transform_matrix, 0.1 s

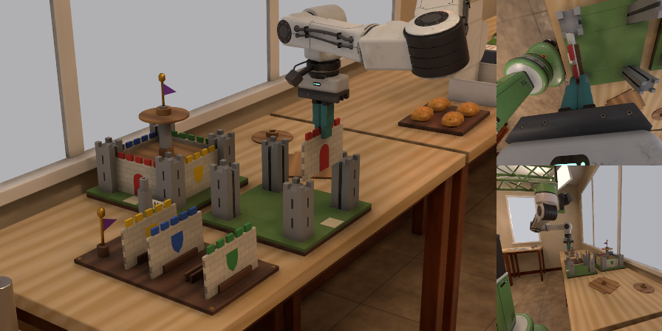R 479 197 221, -1 0 -100, 100 -1 -1, 5. Base. Camera -371 1609 771, 56 -75 -35, -81 -59 -2
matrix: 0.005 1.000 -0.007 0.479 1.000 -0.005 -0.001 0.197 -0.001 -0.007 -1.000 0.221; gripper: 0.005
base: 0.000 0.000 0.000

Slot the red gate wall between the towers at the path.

matrix: 0.005 1.000 -0.006 0.479 1.000 -0.005 -0.001 0.197 -0.001 -0.006 -1.000 0.216; gripper: 0.000
